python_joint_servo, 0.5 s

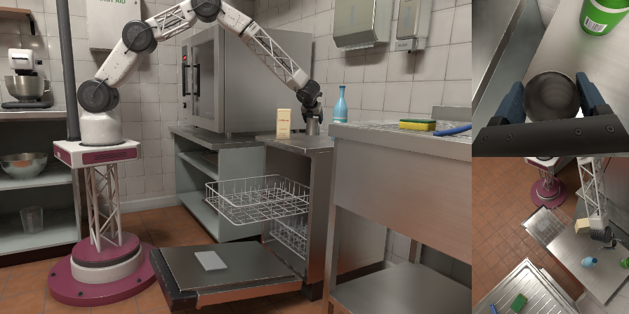R joints 38 38 18 76 58 39 79, 929 -582 808, 61 21 -77, 33 -95 0, 69. Camera -487 -1584 951, 64 74 -20, 76 -65 1
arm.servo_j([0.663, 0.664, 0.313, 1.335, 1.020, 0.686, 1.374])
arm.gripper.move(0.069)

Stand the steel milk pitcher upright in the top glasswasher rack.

arm.servo_j([0.665, 0.632, 0.306, 1.355, 1.001, 0.697, 1.397])
arm.gripper.move(0.059)
